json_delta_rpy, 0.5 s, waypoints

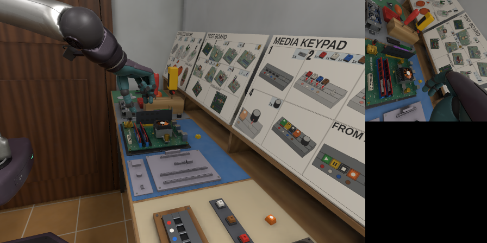R 499 -103 183, 26 -6 -96, 69 71 15, 55, tips 15 12 124, 24 82 126, 6 82 125, -10 40 66, -21 39 60. Base. Camera 404 -673 372, 34 86 -38, 94 -34 6

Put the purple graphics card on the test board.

{"done": true}
